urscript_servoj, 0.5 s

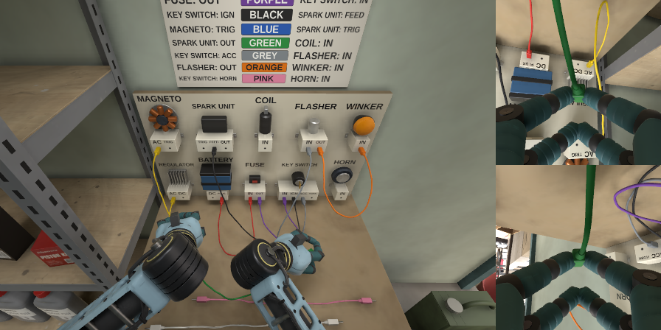R joints 3 -5 -38 105 -58 -103 -15, 445 -154 956, 47 -65 -60, 81 58 1, 5, tips 19 -10 129, 19 11 131, -19 5 130, -19 -4 130. L joints 17 27 -47 134 -17 -104 -28, 457 154 1040, 74 24 -62, -31 95 -1, 5, tips 18 10 129, 19 -11 130, -19 -4 129, -19 4 129. Torso joints 791. Base. Head 0 41. Camera 136 2 1500, 76 0 -66, 0 -100 0
servoj([0.0528, -0.0912, -0.6671, 1.8260, -1.0042, -1.7983, -0.2573]) # right
rq_move(244) # right
set_thumb([0.019, -0.010, 0.129]) # right
set_index([0.019, 0.011, 0.131]) # right
set_middle([-0.019, 0.005, 0.130]) # right
set_ring([-0.019, -0.004, 0.130]) # right
servoj([0.2961, 0.4681, -0.8185, 2.3380, -0.2972, -1.8110, -0.4893]) # left
rq_move(244) # left
set_thumb([0.018, 0.010, 0.129]) # left
set_index([0.019, -0.011, 0.130]) # left
set_middle([-0.019, -0.004, 0.129]) # left
set_ring([-0.019, 0.004, 0.129]) # left
set_torso([0.791])
set_base([0.000, 0.000, 0.0000])
set_head([0.0009, 0.7138])

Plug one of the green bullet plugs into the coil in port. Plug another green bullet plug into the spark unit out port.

servoj([0.0840, 0.0268, -0.8183, 2.2444, -0.7375, -1.6704, -0.8082]) # right
rq_move(255) # right
set_thumb([0.019, 0.022, 0.106]) # right
set_index([0.019, -0.037, 0.085]) # right
set_middle([-0.019, -0.038, 0.086]) # right
set_ring([-0.019, 0.040, 0.083]) # right
servoj([0.6989, 0.3821, -0.5481, 2.1805, 0.3749, -1.6762, -1.0191]) # left
rq_move(254) # left
set_thumb([0.018, -0.021, 0.106]) # left
set_index([0.019, 0.035, 0.087]) # left
set_middle([-0.019, 0.037, 0.086]) # left
set_ring([-0.019, -0.037, 0.086]) # left
set_base([0.000, 0.000, -0.0001])
set_head([0.0026, 0.7126])
